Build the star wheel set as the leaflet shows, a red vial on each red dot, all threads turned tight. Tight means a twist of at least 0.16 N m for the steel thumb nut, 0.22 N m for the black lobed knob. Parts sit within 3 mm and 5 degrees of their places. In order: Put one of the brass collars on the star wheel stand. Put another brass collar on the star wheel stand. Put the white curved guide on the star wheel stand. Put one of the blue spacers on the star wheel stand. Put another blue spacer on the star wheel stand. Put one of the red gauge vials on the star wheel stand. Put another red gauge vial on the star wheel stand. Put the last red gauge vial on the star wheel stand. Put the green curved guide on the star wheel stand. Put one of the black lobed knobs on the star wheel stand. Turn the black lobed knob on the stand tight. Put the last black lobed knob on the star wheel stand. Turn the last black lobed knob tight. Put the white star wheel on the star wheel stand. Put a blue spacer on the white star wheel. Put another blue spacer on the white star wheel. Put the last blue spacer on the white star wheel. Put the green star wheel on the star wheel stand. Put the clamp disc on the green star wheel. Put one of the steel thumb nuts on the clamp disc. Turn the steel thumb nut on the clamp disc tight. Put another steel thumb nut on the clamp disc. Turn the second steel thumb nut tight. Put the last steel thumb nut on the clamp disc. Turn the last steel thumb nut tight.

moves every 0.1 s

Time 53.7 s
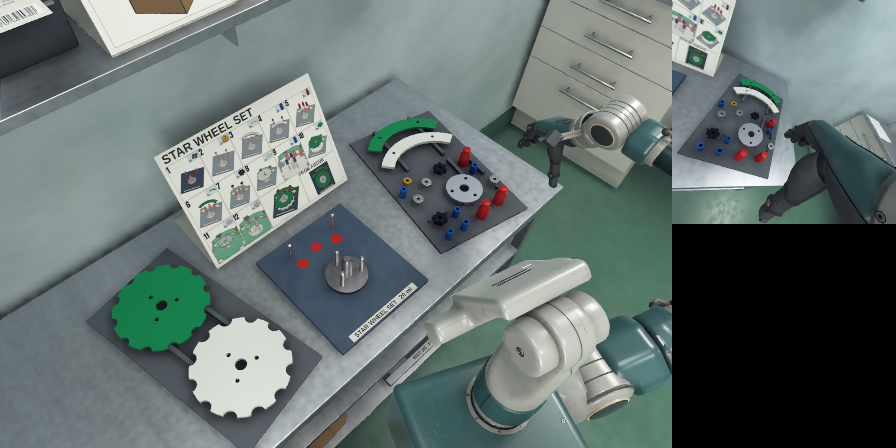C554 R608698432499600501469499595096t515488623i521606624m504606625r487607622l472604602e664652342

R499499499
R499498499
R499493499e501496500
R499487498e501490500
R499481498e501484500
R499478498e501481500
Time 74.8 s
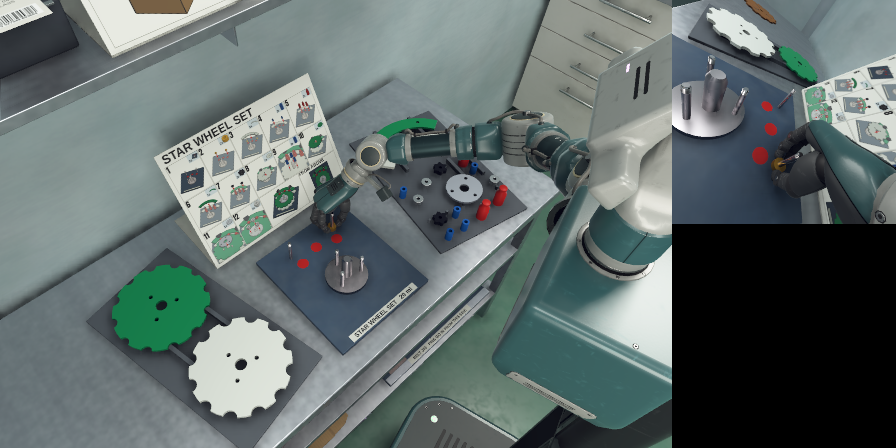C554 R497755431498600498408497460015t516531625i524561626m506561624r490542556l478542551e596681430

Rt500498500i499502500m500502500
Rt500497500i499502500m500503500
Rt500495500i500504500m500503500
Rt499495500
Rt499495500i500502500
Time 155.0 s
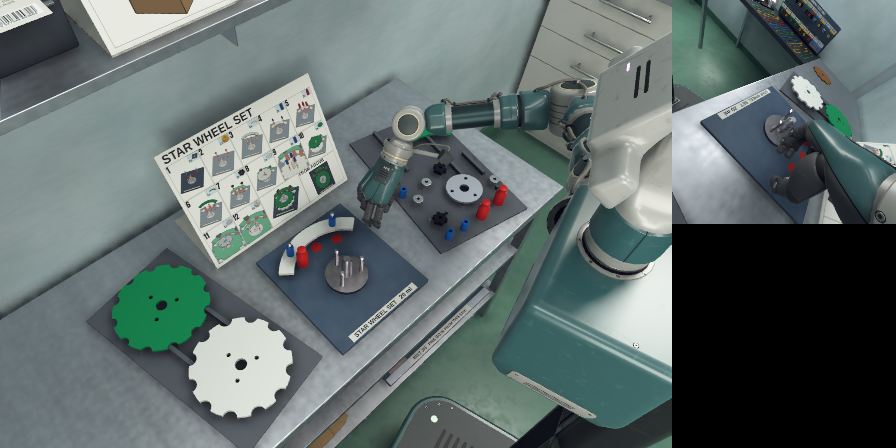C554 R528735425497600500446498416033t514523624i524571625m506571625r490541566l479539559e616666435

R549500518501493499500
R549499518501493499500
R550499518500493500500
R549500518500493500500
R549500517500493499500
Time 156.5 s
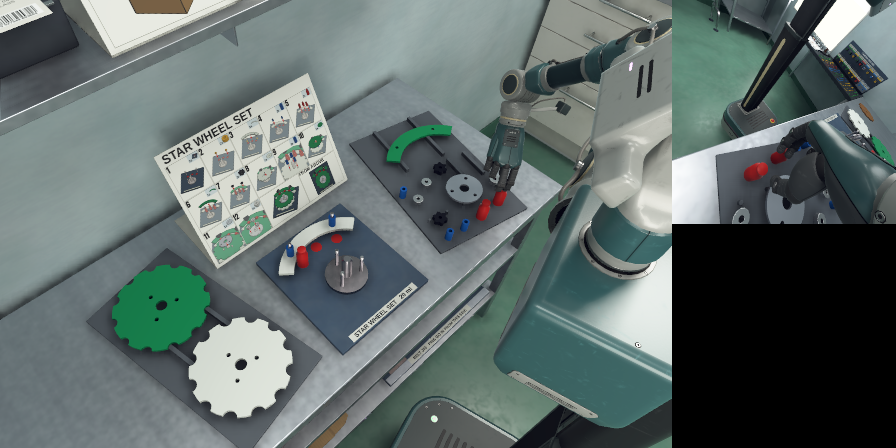C554 R603738454497600499479499402033t515523624i524571625m506571625r490541566l479539559e640633432

R513509503501498500500
R505506499
hold
hold
hold
R499506499
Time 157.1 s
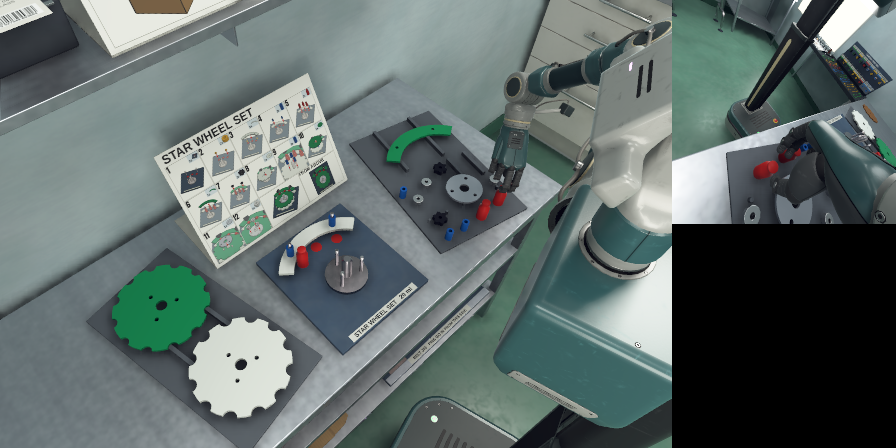C554 R605740455497600500481499402033t515523624i524571625m506571625r490541566l479539559e639634432

R499514499
R499521499499500499500
R500523499
R500519499500500500500
R501511498
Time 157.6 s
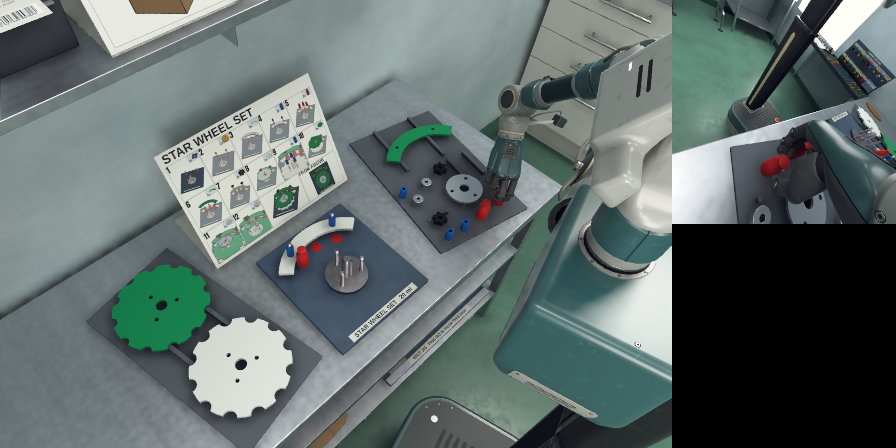C554 R604750455498600499481498402033t515523624i524571625m506571625r490541566l479539559e638644433

R501505498
R500501498
hold
Rt500502500i500497500m500498500
Rt500504500i500495500m500496500
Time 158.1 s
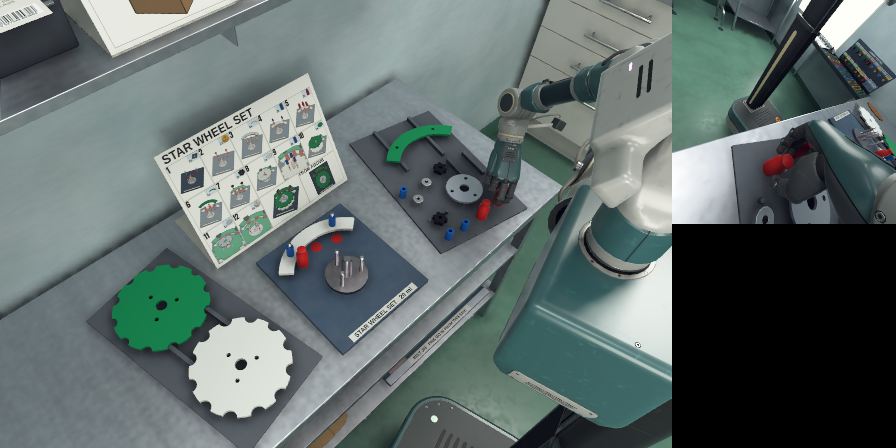C554 R604751455498600499481499402031t515524624i524569625m506570625r490541566l479539559e638645433

Ri500495500m500496500
Rt500504500i500495500m500496500
Rt500504500i500496500m500496500
Rt500499500i500499500m500496500
Rt501504499i499497499m500499500
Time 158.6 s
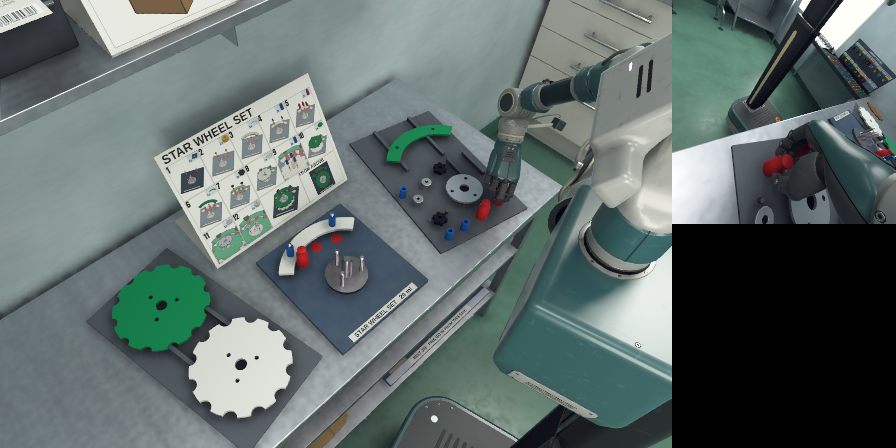C554 R604751455498600499481499402023t514527624i524565626m506564625r490541566l479539559e638645433

Rt502510497i499495498m500498498r500500497l500500498
Rt502513497i499494498m500498498
Rt501511497r500500497l501500497
Ri499493498m500496499r500500497
Rt501508499m500497500r500500497l501501498
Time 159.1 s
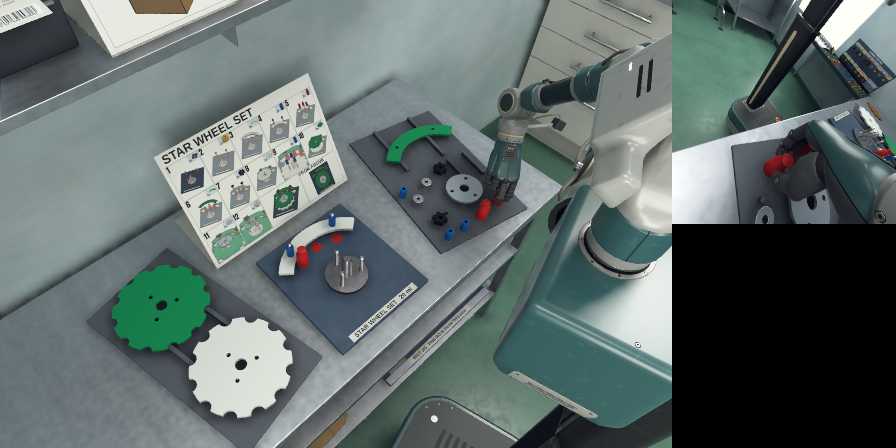C554 R604751455498600499481499402020t515529624i524565625m506564624r490541562l479539556e638645433

Rr500500497l500500498
R500498499t501508498r500500497l500500498
R500491499i499494499l500500498
R499482499r500501497l500501498
R495470497500502500500
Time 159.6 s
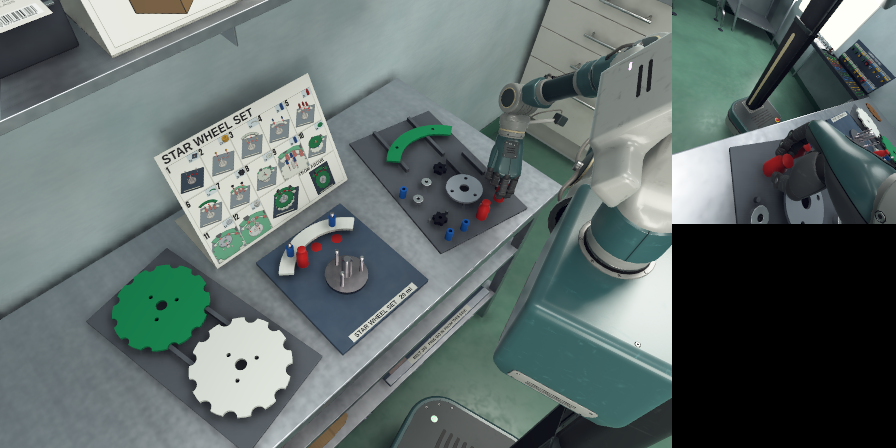C554 R604747455498600499481499402021t515529624i524565626m506564625r490541558l479540553e638642433

R488461494500505500500
R474463490500508500500r499501499l500501499
R461470487500510500500
R453480484500512500500
R450486484500513500500t501511498i499493498r500501499l500501499
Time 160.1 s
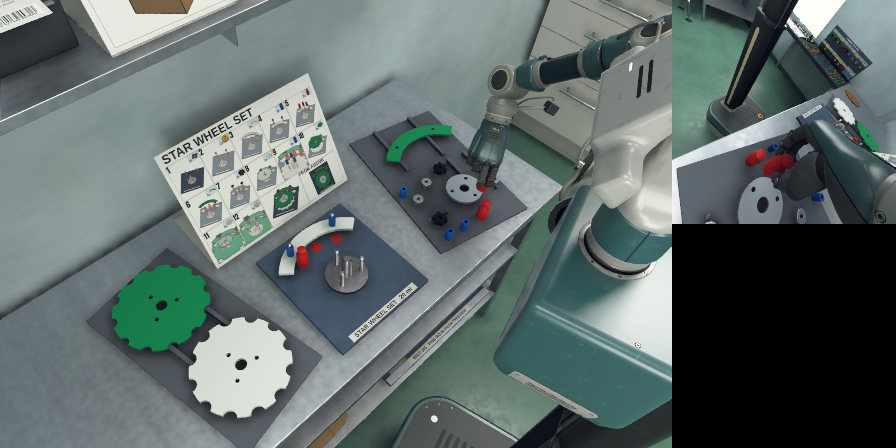C554 R586731449498600500464499407021t515529624i524565626m506564625r490542557l478541552e640631432

R449491482499513500500t501508498i499494498
R448493482499513500500
R448495482500513500500
R448496483500514500500
R448498483500514500500
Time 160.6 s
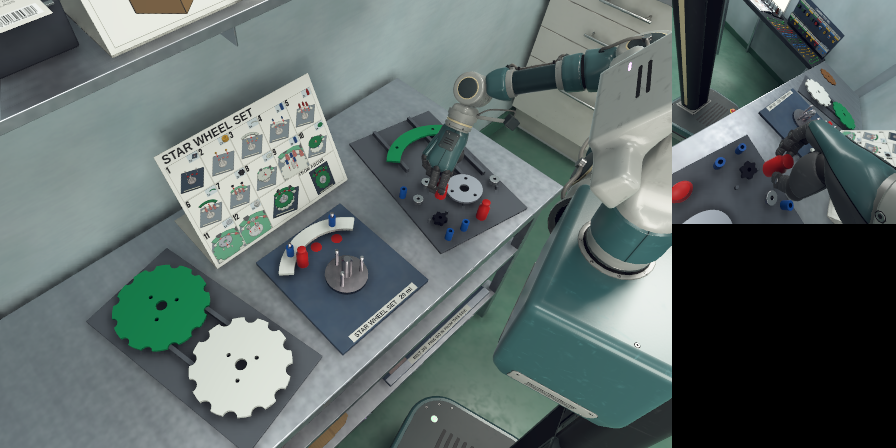C554 R559728441499600499443499418021t514529624i524564625m506564625r490543556l478542551e637640433

R449499482500513500500
R449499482500513500500t502510498e482526505
R448499482500514500500t501509498
R448499482500514500500t501510497i499493498
R449500482499513500500t501511497m500496498
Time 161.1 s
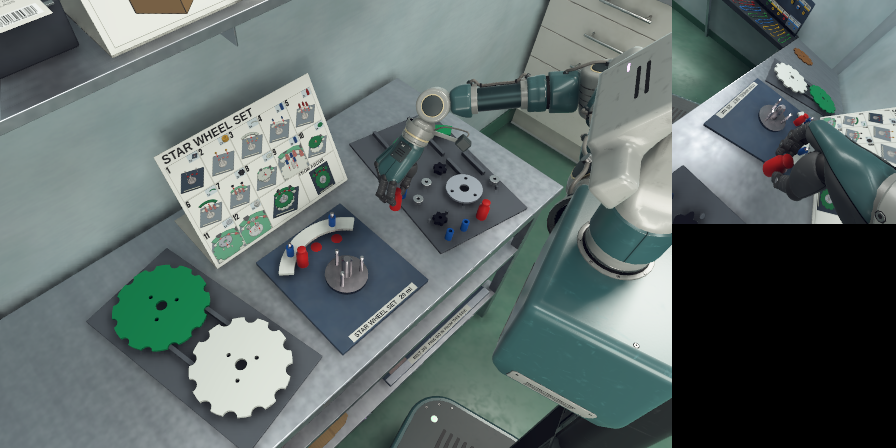C554 R531728432500600499425499434020t514529624i524565625m506564625r490543556l478542551e627656436

R449500482499513501500t502513497i499492498
R448502482500513501500
R449504482500514500500
R449506483500514500500
R450509483500513500500
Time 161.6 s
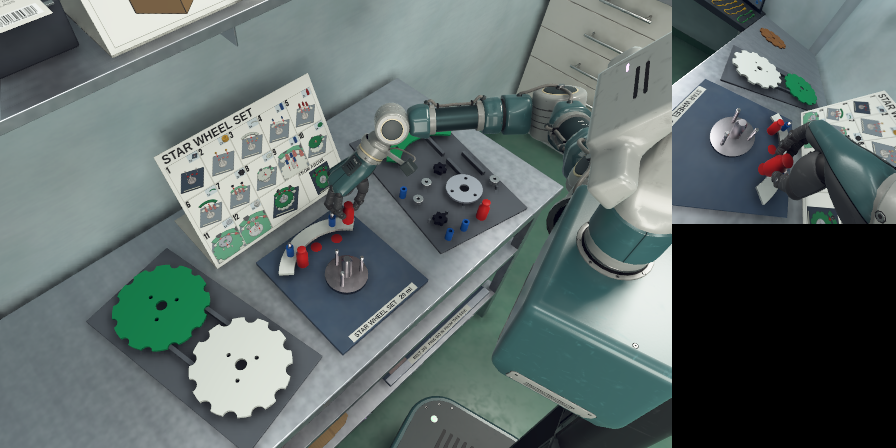C554 R504730423500600498411499453020t515529624i524565626m506564624r490543556l478542551e608670436

R452513483500513501500
R461520485500511501500
R472524489500508500500
R485522494500505500500
R495516497
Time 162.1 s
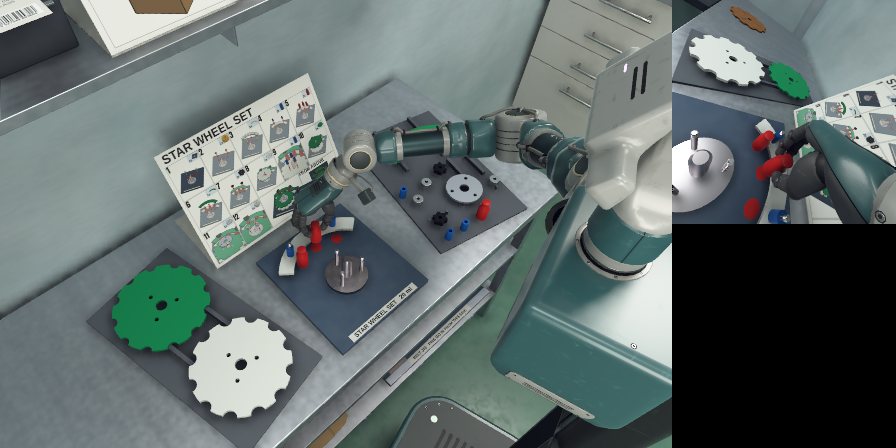C554 R488740417500600497406499467020t515529624i524565626m506564624r490543556l478542551e593680431

R500508499t501510497m500497499
Rt501508498i499493498m500498499
hold
Ri499494498
R501500499
